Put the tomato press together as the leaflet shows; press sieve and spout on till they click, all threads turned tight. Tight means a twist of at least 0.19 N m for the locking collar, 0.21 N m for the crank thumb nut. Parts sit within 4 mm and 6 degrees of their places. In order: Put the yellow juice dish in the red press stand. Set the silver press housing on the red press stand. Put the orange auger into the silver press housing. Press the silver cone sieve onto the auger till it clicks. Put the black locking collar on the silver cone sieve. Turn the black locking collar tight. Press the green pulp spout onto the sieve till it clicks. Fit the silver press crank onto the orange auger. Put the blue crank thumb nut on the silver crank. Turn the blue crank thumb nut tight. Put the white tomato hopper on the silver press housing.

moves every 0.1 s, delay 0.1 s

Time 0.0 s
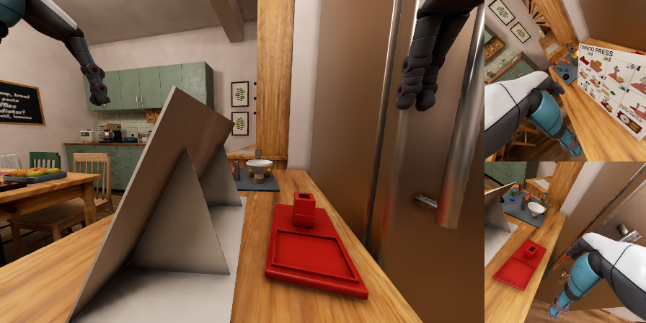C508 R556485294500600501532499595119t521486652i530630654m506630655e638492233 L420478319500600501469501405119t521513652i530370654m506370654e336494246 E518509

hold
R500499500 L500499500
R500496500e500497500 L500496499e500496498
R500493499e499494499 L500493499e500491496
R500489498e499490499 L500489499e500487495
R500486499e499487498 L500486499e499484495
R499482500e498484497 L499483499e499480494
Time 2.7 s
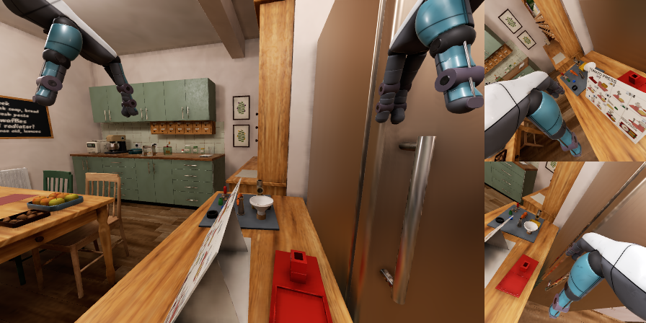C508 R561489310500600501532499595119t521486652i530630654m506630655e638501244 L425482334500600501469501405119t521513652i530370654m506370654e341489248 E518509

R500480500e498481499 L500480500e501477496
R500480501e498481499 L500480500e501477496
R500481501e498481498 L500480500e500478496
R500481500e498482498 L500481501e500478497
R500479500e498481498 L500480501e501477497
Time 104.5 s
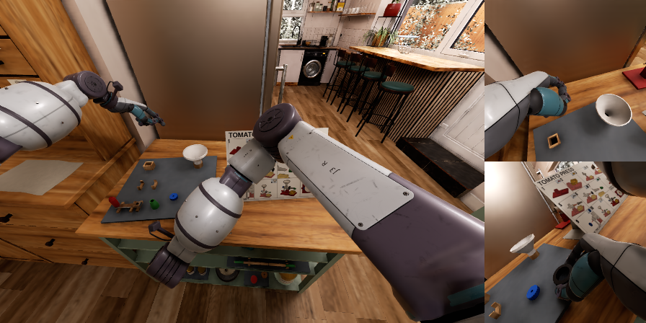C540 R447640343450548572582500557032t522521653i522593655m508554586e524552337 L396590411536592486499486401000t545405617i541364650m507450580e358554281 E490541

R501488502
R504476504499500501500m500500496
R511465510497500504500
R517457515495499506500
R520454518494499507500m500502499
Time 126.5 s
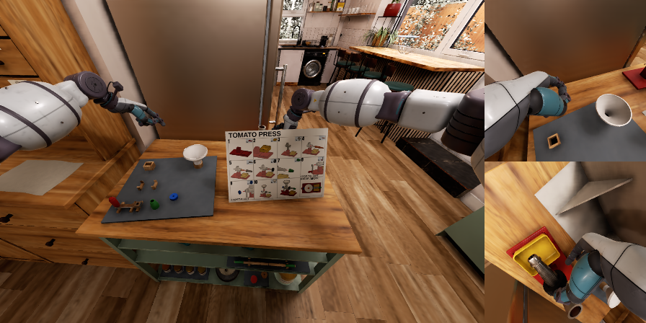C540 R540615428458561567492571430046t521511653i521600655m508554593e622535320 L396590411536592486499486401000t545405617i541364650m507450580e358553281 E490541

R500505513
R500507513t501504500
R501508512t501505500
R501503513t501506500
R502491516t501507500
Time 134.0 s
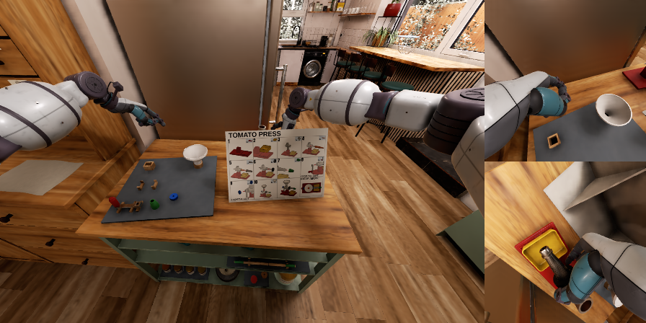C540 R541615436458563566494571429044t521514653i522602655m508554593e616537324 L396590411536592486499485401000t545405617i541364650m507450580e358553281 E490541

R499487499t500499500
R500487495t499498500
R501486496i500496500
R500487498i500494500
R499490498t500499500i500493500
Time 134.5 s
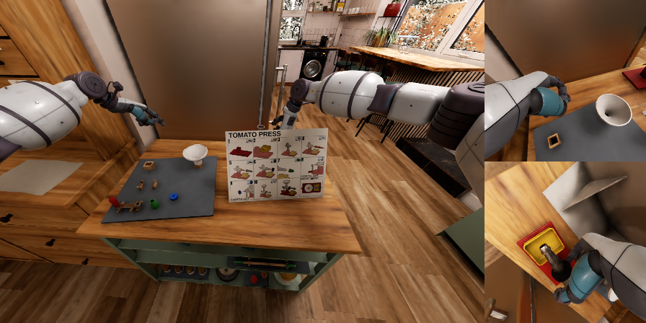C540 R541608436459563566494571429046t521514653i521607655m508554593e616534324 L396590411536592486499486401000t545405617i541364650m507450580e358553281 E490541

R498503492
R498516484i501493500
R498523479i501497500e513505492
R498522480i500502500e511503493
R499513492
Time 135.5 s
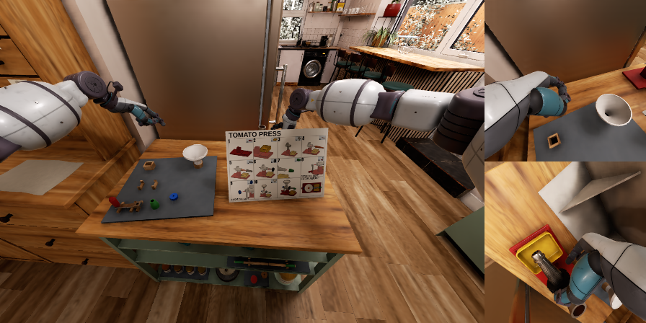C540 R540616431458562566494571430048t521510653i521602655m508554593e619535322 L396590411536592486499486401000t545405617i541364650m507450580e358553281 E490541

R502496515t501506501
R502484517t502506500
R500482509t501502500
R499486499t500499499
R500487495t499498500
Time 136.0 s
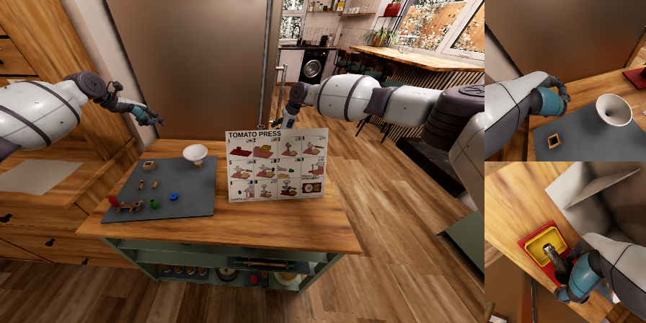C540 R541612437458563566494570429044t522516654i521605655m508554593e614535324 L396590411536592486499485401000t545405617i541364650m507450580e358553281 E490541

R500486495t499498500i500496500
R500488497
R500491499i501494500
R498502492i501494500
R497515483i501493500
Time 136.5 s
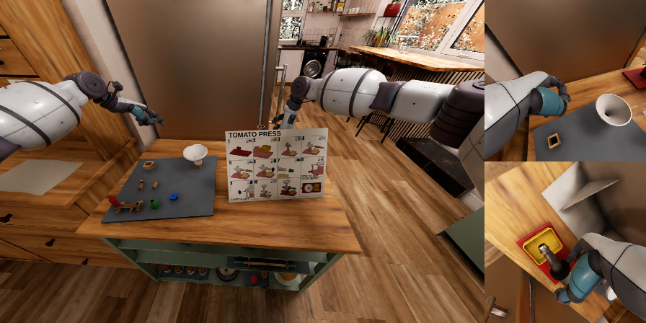C540 R541606435459563566494571429046t521513653i521605654m508554593e616532323 L396590411536592486499486401000t545405617i541364650m507450580e358553281 E490541

R498523478i500497500e513504492
R499522480i500502500e511503493
R499513492
R500505505
R500504511t501502500
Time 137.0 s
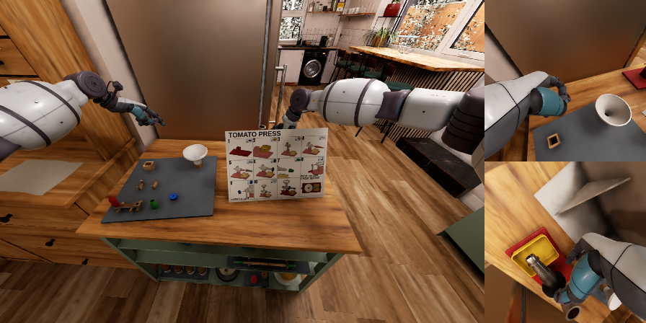C540 R539614428458562566494571430046t520511653i522602654m508554593e621534320 L396590411536592486499486401000t545405617i541364650m507450580e357553281 E490541

R501506513
R501508512t502503500
R501508510500500500500
R501505507503500500500
R500502503507500499500t503506500
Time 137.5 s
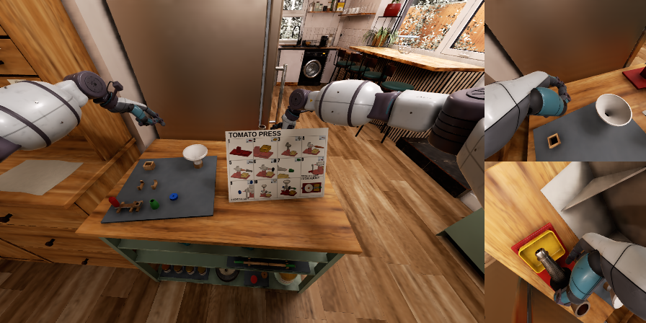C540 R540617433458562567494571430048t520510653i522602654m508554593e617536323 L396590411536592486499485401000t545405617i541364650m507450580e358553281 E490541

R500500501509500499500
R500498501511500499500t502505500
R500498501511500499500
R499498501511500499500t500502500
R499498502510499499500t499500500
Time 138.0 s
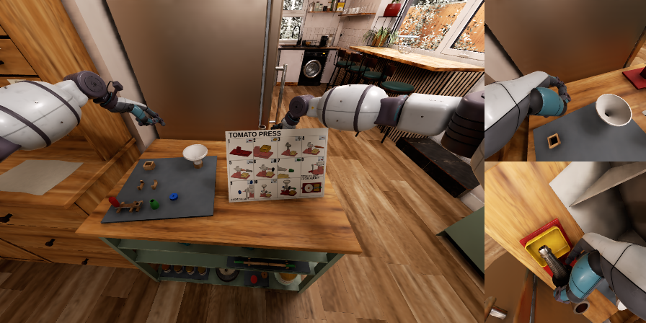C540 R540616434459549577496583444042t523516653i522602654m508554593e622536320 L396590411536592486499486401000t545405617i541364650m507450580e358553281 E490541

R499499501508499499500t499498500
R500500500505500499500t499497500
R500500500t499498500
hold
hold
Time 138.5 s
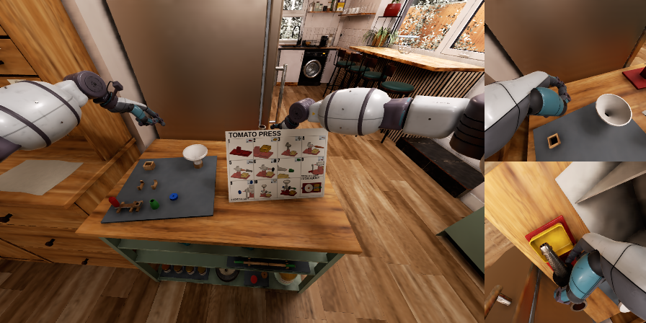C540 R540615435459542581497588453044t522514653i522602654m508554593e624535318 L396590411536592486499486401000t545405617i541364650m507450580e358553281 E490541

Rt500502500i500498500
Rt500505500i500495500
Rt500509500i500491500
Rt499511500i500490500
Rt500501500i500498500
Rt500503500i500496500m500500498
Rt501508499i501491499m500499496
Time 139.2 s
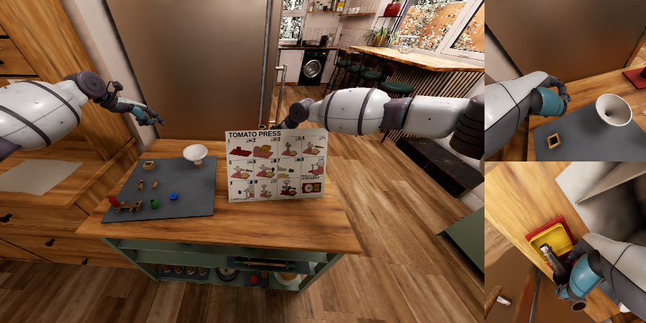C540 R539615435459542581497588453034t521521653i521596655m508554593e624535318 L396590411536592486499485401000t545405617i541364650m507450580e358553281 E490541

Rt501510498i502489498
R500500500499500500500t501513498i502486498m500500496
R500499500496501501500m500500496
R500498501492501501500m500500496e493496504
R500497501488500501500m500500496
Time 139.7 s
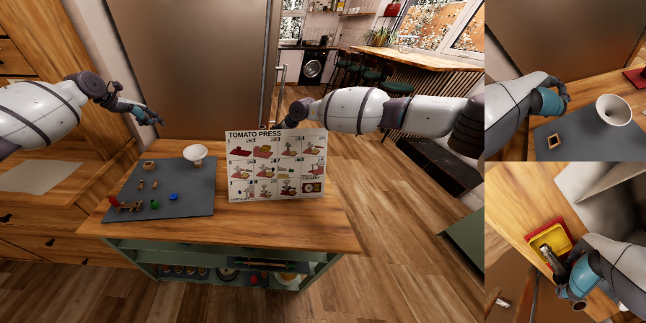C540 R539615435459545580496586449031t522523653i522594654m508554586e624535318 L396590411536592486499485401000t545405617i541364650m507450580e358553281 E490541

R500497502486500502500i501486498m500500496
R500498502484500502500
R501497502484500502500m500501497
R500497502484500502500
R500497503484501501500
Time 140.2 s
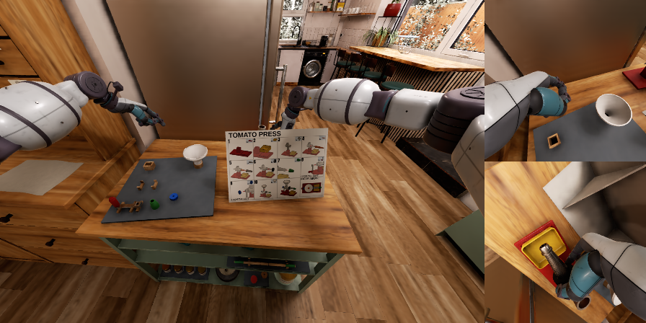C540 R540615435458564565493569428031t521523653i521594654m508554581e616536324 L396590411536592486499485401000t545405617i541364650m507450580e358553281 E490541

R500497502484501501500m500501498
R500497502485500501500
R500498502489500501500
R500499501492501501500
R501499500
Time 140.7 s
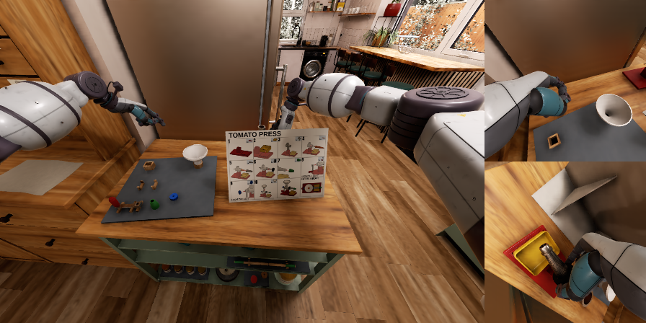C540 R540615436457577547491548413032t521523653i521594654m508556578e601538331 L396591411536592486499485401000t545405617i541364650m507450580e358553281 E490541

R501499500499500500500
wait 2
Rt501506499i501493499
Rt499500500i500499500
Rt500499500i500501500
hold
Rt500499500i500501500
Rt500499500
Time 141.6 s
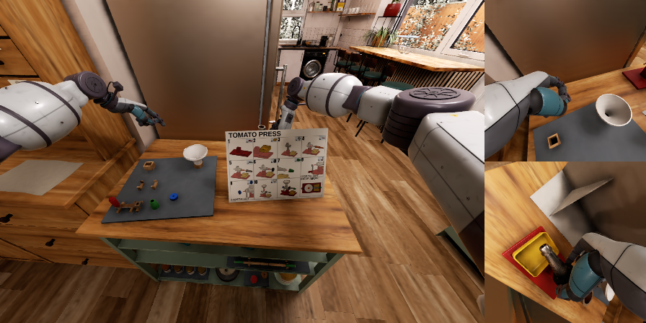C540 R540615436457578545491546412034t521521653i521596655m508556578e599539332 L396590411536592486499485401000t545405617i541364650m507450580e358553281 E490541

Rt500495500i500504500m500500501
Rt500494500i500506500m500499506
Rm500498509
Ri500501500m500498509
Rt501499500m500500507
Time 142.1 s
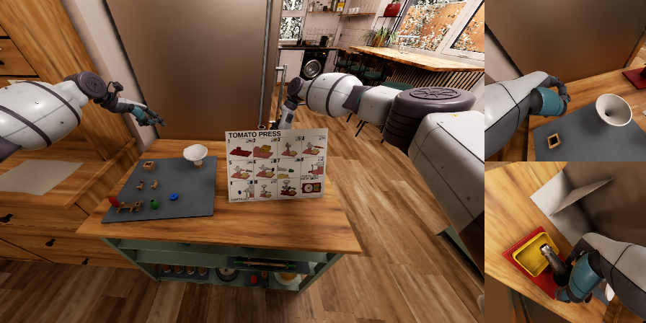C540 R540615436457578545491546412042t521516653i521602655m508554584e599539332 L396590411536592486499485401000t545405617i541364650m507450580e358553281 E490541

Rm500501505
hold
Rm500500502
Rm500500501
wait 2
R500501499503500500500t500498500i500501500
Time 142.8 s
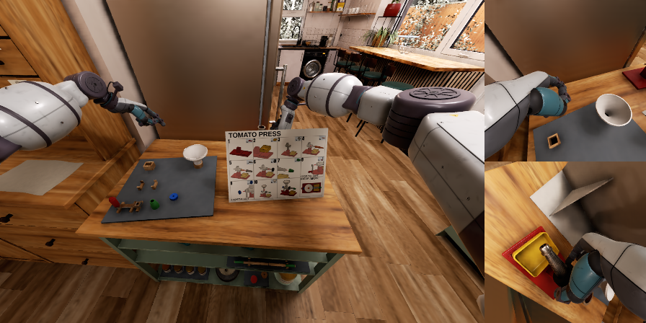C540 R540615436457578545491546412043t522515653i521601655m508554593e599539332 L396590411536592486499485401000t545405617i541364650m507450580e358553281 E490541

R500501499506501499500
R501501498508501499500
R501501497509500500500
R500501497509500500500e520494490
R500501498509501499500
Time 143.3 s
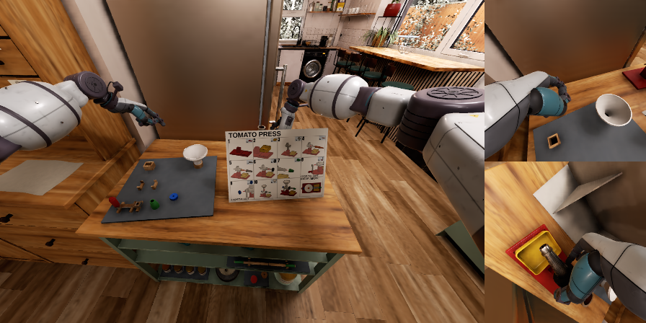C540 R540615436458573554491556417045t522513653i521602655m508554593e606538329 L396590411536592486499486401000t545405617i541364650m507450580e358553281 E490541

R500501498509501499500
R500502495509501499500
R500502482508501499500
R499503469507500500500
R501502479
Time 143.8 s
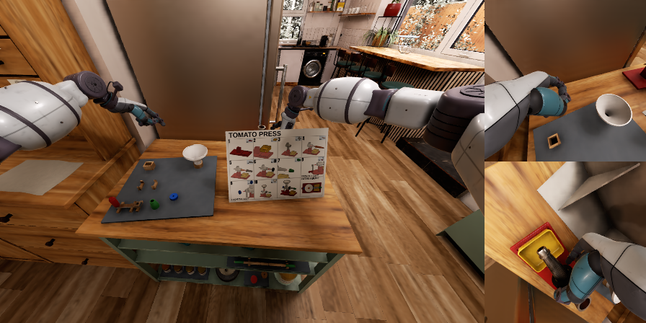C540 R540616432460564566491569428045t522513653i521602655m508554593e617535323 L396590411536592486499485401000t545405617i541364650m507450580e358553281 E490541

R502502498t500505500
R501504511t501507500
R500507513t501506500
R501509512t502507500
R502507512
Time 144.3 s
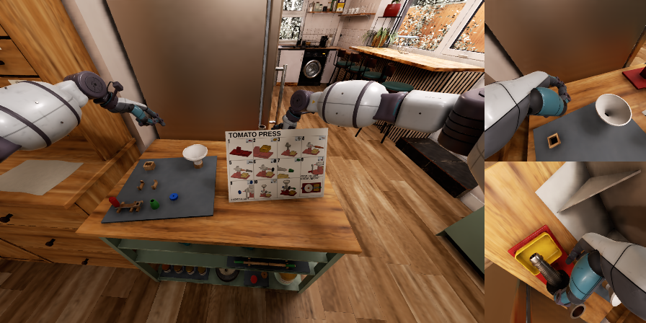C540 R540616430459561568491572431049t520509653i521602655m508554593e620535321 L396590411536592486499486401000t545405617i541364650m507450580e358553281 E490541

R502497515t502509500
R503486517
R502483509t501503500
R499486498t500497500e501489499
R499488494
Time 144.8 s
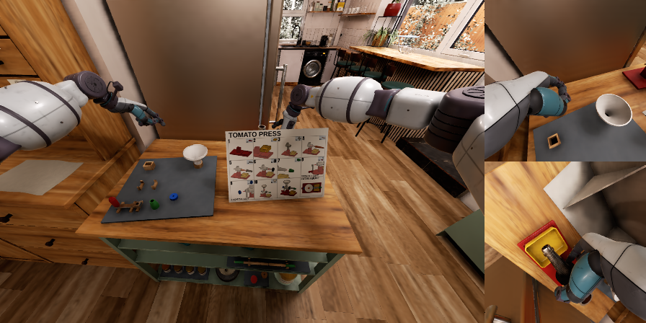C540 R541613437459561568491571430041t522517653i521604655m508554593e616535323 L396590411536592486499485401000t545405617i541364650m507450580e358553281 E490541

R500486496t499496500
R500488498i500496500
R499490498
R498503492i501495500
R498516484
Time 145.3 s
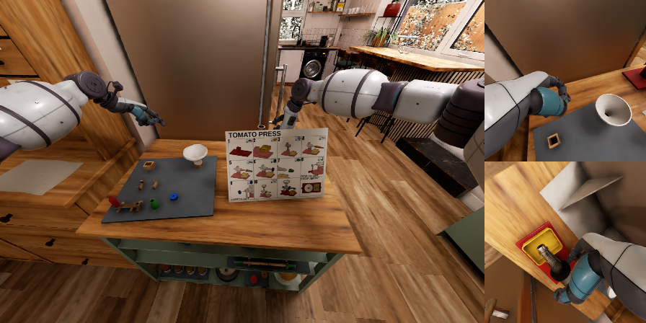C540 R541607435460561568491571430046t521513653i521605655m508554593e618531322 L396590411536592486499486401000t545405617i541364650m507450580e358553281 E490541

R497524478i500499500
R497522480i500501500
R499513492i500502500
R500505505t500502500
R500504512t501505500
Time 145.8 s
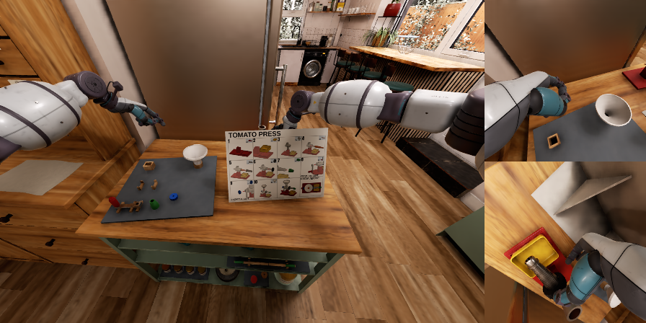C540 R540615427460561568491572431049t521509653i522602655m508554593e622534319 L396590411536592486499486401000t545405617i541364650m507450580e357553281 E490541

R500506513t501505501
R502508512t502506501
R503508512
R503498516t504508501
R503487518t505508500
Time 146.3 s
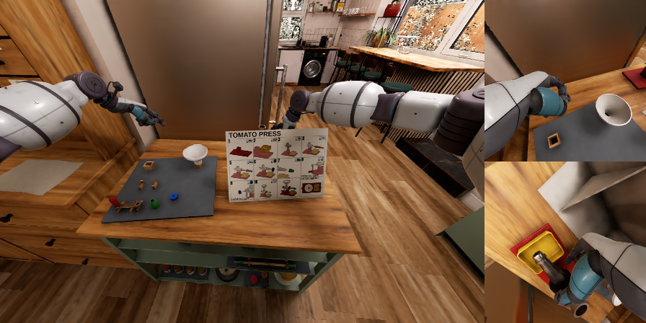C540 R541617433459561568491572431049t519510653i522603655m508554593e619536322 L396590411536592486499486401000t545405617i541364650m507450580e358553281 E490541

R501483510t503504500
R499486499t500498500
R499487494
R500487495t498497500i499497500e503490498
R500488497
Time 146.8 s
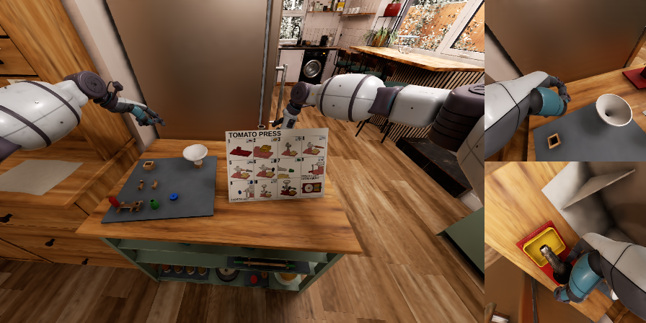C540 R541610436460561568491571430045t522515654i522605654m508554593e617534323 L396590411536592486499485401000t545405617i541364650m507450580e358553281 E490541

R499489500i500496500
R500493501
Ri501496500
hold
Ri500495501
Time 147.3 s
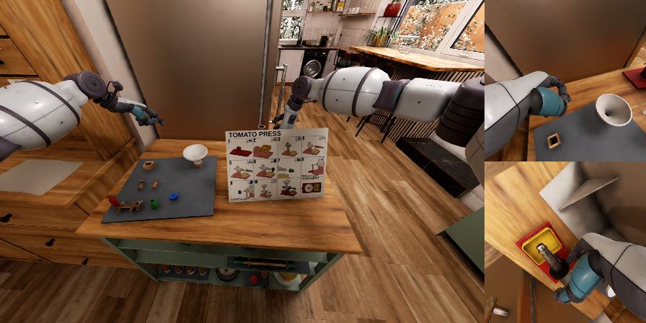C540 R541605435460562568491571430045t521514654i521604654m508554593e618531322 L396590411536592486499486401000t545405617i541364650m507450580e358553281 E490541

hold
Ri501495500
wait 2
R500505501504500500500
R500510501507500499500
R499514501509499499500
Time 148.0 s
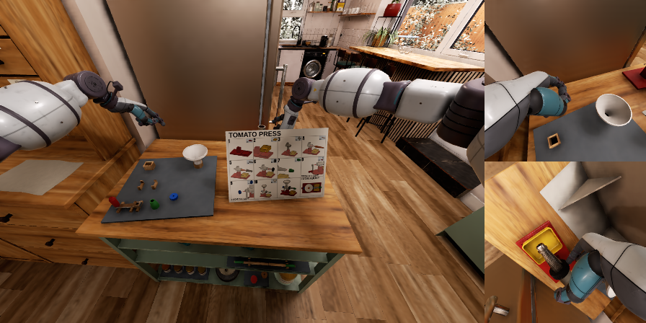C540 R541606435460560569491573432044t521514654i521602654m508554593e618531322 L396590411536592486499486401000t545405617i541364650m507450580e358553281 E490541

R498517503510499499500
R498520504511500498500i502497501
R498516504511500498500
R498512501509500499500
R498509499507500500500
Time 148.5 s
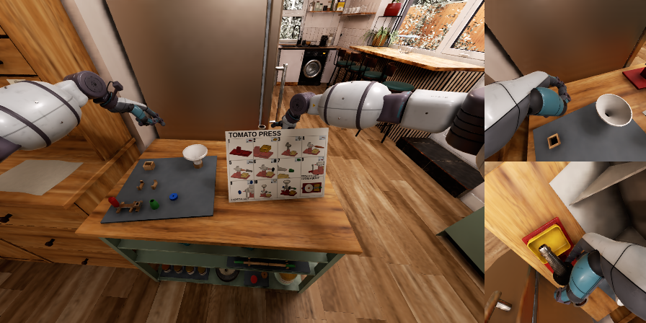C540 R540614435460548578494584446044t521514654i522601655m508554593e622533319 L396590410536592486499485401000t545405617i541364650m507450580e358553280 E490541

R499505499504500500500i500500499
Ri499503500
Ri499503500
hold
Rt500501500i499498500
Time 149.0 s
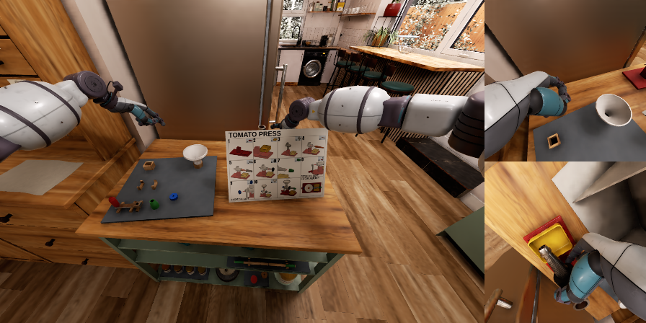C540 R540615435460544580494586450044t521514654i522602655m508554593e624535318 L396590411536592486499485401000t545405617i541364650m507450580e358553281 E490541

Rt500505500i500495500
Rt500508500i500492500
Rt500510500i501490500
Rt500509500i500495500
Rt500499500i500500499
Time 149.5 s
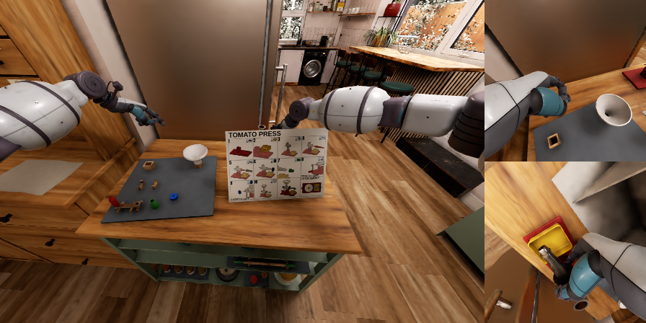C540 R540615435460544580494586450033t521521654i522595655m508554593e624535318 L396590411536592486499485401000t545405617i541364650m507450580e358553281 E490541

Rt501502499i501494499m500500499
Rt501507498i501488498m500500496
Rt501512498i502485498
Rm500500496
Rt501512498i502486498m500500496
R500499500497500500500m500500496
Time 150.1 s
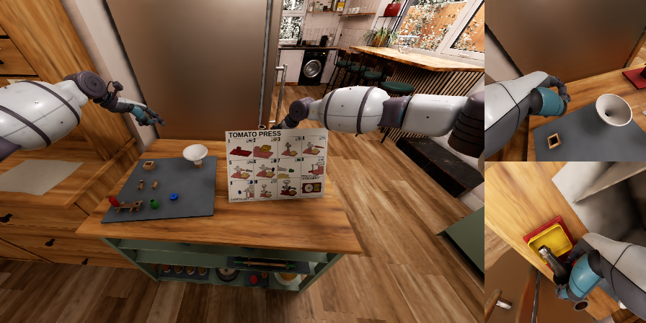C540 R540615435460544580494586450032t522522653i522593654m509554588e624535318 L396590411536592486499485401000t545405617i541364650m507450580e358553281 E490541

R500498499493500500500m500500496
R500498500489500501500m500500496
R500497501485500502500
R501497502484500502500t500512499m500500496
R500497502484500502500
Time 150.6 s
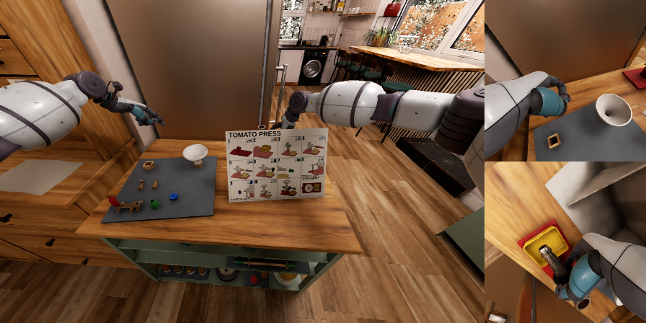C540 R540615435459558571493575434031t522522653i522593655m509554582e619535321 L396590411536592486499485401000t545405617i541364650m507450580e358553281 E490541

R500497502484500502500e475500515
R500497503484500502500m500501499
R500497503484500502500
R501498502485500501500
R501499501489500501500
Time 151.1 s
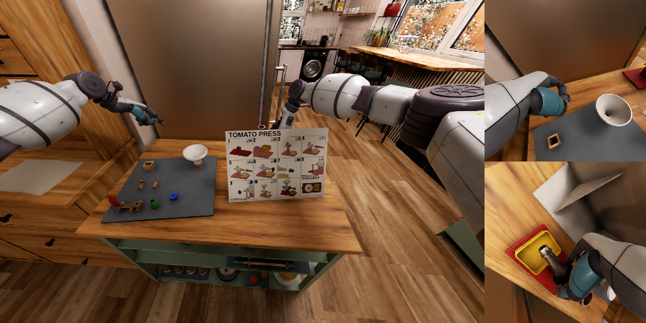C540 R540615435457575551490552415032t521522653i522593655m509555579e606537329 L396590411536592486499485401000t545405617i541364650m507450580e358553281 E490541

R500499501492500501500
hold
hold
hold
hold
hold
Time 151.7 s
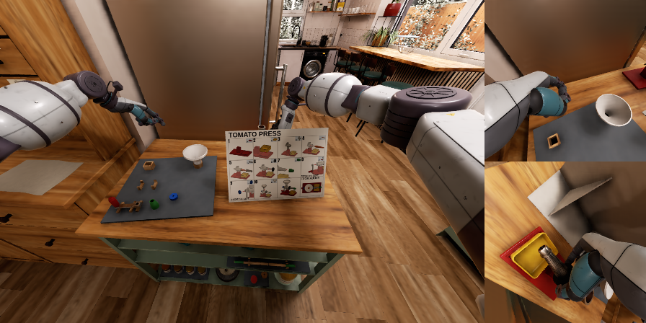C540 R540615436456579544489543411032t521522653i522593655m509555579e597539333 L396590411536592486499485401000t545405617i541364650m507450580e358553281 E490541

Rt501506499i501493499
Rt500501500i500500501
Rt500499500i500501500
hold
Rt500499500i500500499
Rt500499500i500501500
Rt500495500i500505500m500500501
Rt500494500i500507500m500499506
Rt500496500i500505500m500500507
Rm500500507
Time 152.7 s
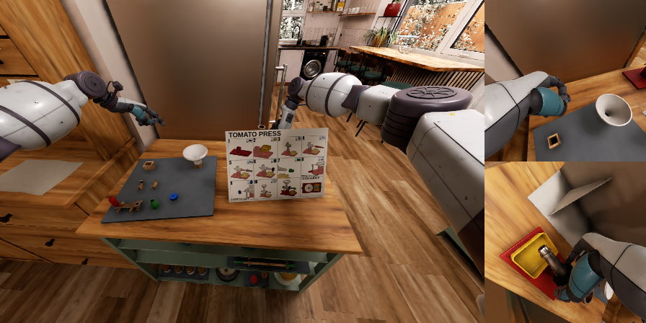C540 R540615436456579544489543411041t521516653i522599655m509555581e597539333 L396590411536592486499485401000t545405617i541364650m507450580e358553281 E490541

Rm500500507
Rm500499506
Rm500500505
hold
Rm500500501
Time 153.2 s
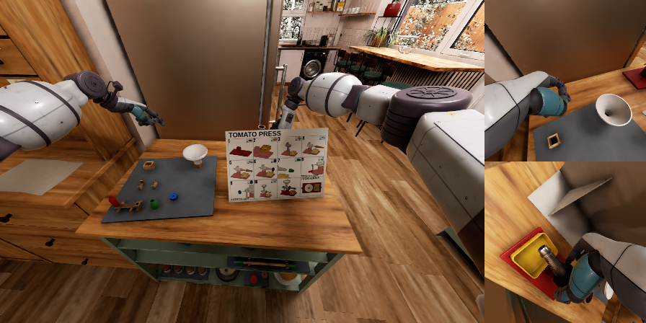C540 R540615436456579544489543411043t521514653i522601655m509554592e597539333 L396590411536592486499485401000t545405617i541364650m507450580e358553281 E490541

hold
hold
R500500500503500499500t500499500i500501500
R500500499507500499500
R500500498509500499500
R500500497510500499500
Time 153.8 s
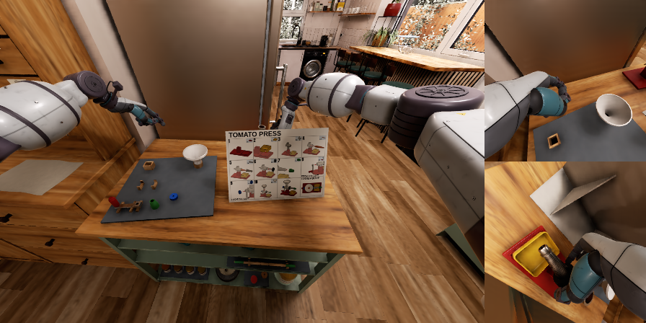C540 R540615436457576549490549414044t521514653i522602655m509554593e601538331 L396590411536592486499485401000t545405617i541364650m507450580e358553281 E490541

R500500498510500499500
R501501498510500499500
R500502498510500499500
R500501498510500499500
R500501499510500499500
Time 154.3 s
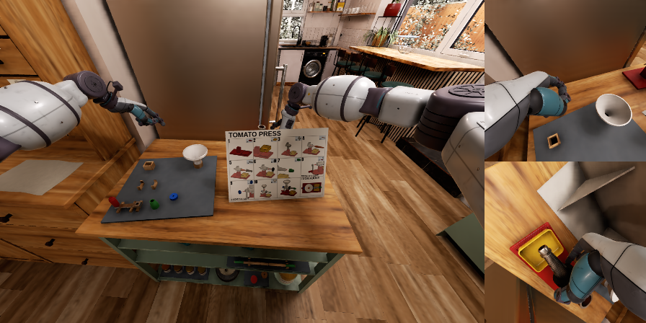C540 R540615435459567562491565425044t521514653i522602655m509554593e612536326 L396590411536592486499485401000t545405617i541364650m507450580e358553281 E490541

R500501499511500499500
R500501498511500499500
R500501498510500498500e512495492
R501502499510500498500
R500502499510500499500
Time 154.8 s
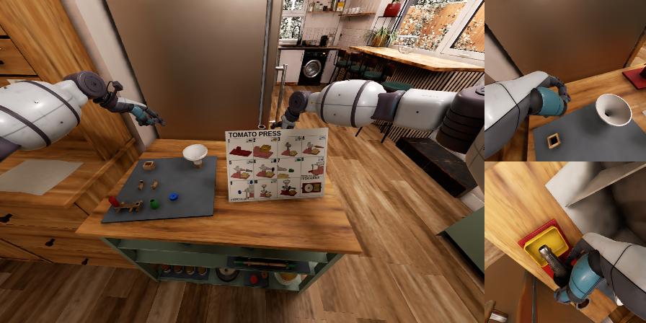C540 R540615435460554574493579439044t521514653i522602655m509554593e619534321 L396590411536592486499485401000t545405617i541364650m507450580e358553281 E490541

R500502499509500499500
R500501499507500499500
R500501499504499500500
hold
R500500500500500500500
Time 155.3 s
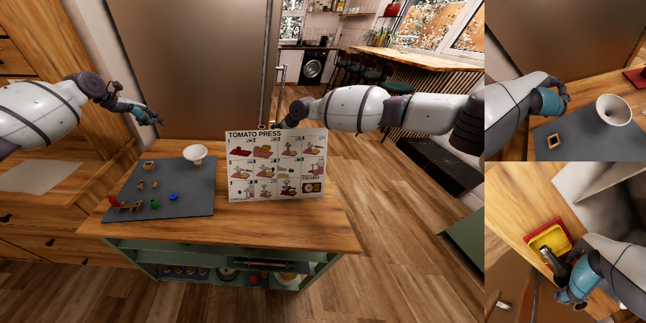C540 R540615435460545580495586449044t521514653i522602655m509554593e623534319 L396590411536592486499486401000t545405617i541364650m507450580e358553281 E490541

hold
hold
Rt500502500i500498500
Rt500505500i500495500
Rt500509500i500492500
Rt500511500i500490500
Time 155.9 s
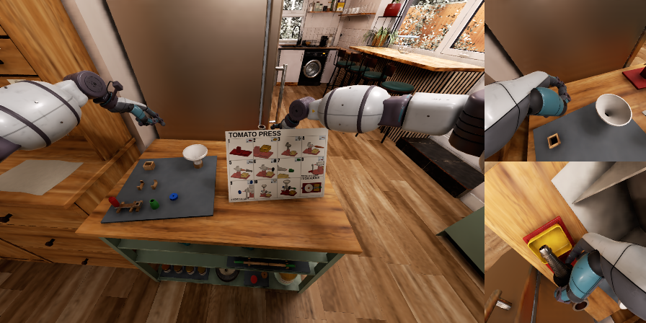C540 R540615435460545580495586449040t521517653i522599655m509554593e623534318 L396590411536592486499486401000t545405617i541364650m507450580e358553281 E490541

Rt500501500i500498500
Rt500503499i500495499m500500498
Rt501508499i501490499m500499496
Rt501512498i502488498
Rt501513498i502487498m500500496
Rt501513498i502487498m500500496
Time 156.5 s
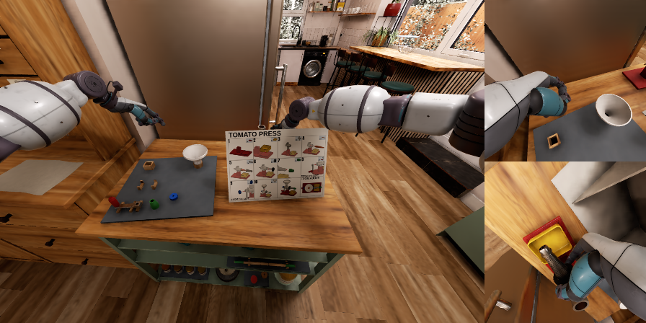C540 R540615435460545580495586449031t522522653i522594654m509553589e623534318 L396590411536592486499485401000t545405617i541364650m507450580e358553281 E490541

Rm500500496
R500499500496500500500m500500496
R500498501492500501500m500500496
R500498502488500502500
R500497502485500502500i501486498m500501497e483499511
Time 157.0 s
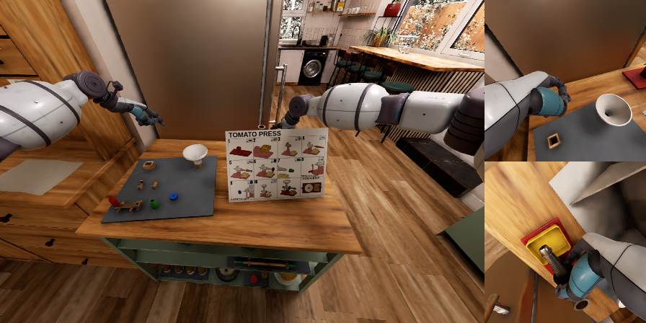C540 R540615435460551576494582442031t521522653i522594654m509554582e622534320 L396590411536592486499486401000t545405617i541364650m507450580e358553281 E490541

R500497502483500502500
R500497502483501502500
R500497503482501502500m500501498
R500497503482500502500
R500497503483500502500
